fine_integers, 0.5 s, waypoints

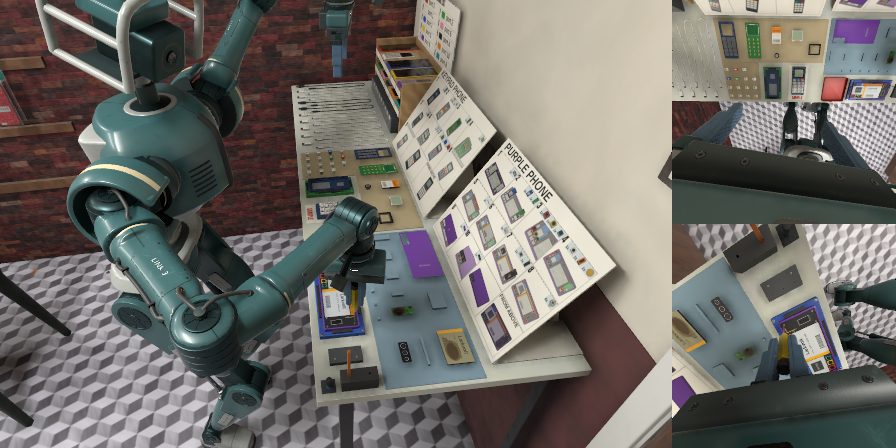R 453 -202 100, 0 0 -100, -100 2 0, 13. L 381 263 401, 0 0 -100, 0 -100 0, 110. Base. Camera 488 -760 776, -9 75 -65, 99 11 -2
45334,-20156,9988,22000,-22383,59,1278,38133,26297,40109,31412,-4,2,11000,0,0,0

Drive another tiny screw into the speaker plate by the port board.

45305,-20046,10081,30644,-6943,73,0,38142,26333,39937,31410,4,-2,11000,-63,6,0
